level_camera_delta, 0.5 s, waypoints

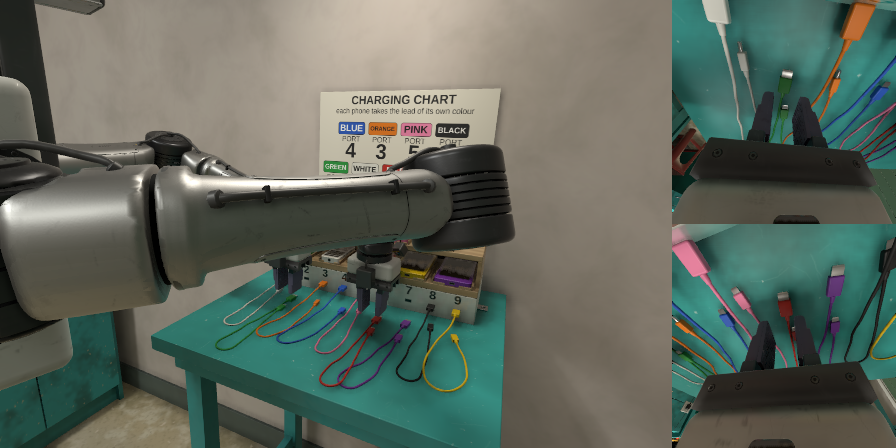R 84 339 682, 2 100 3, 87 -1 -50, 27. L -99 337 772, 1 100 3, 87 1 -50, 27. Base. Camera 383, 1 24 97, 100 -3 0

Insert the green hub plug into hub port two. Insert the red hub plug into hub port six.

R504529495500502500500 L498531498500490500500 B500500500
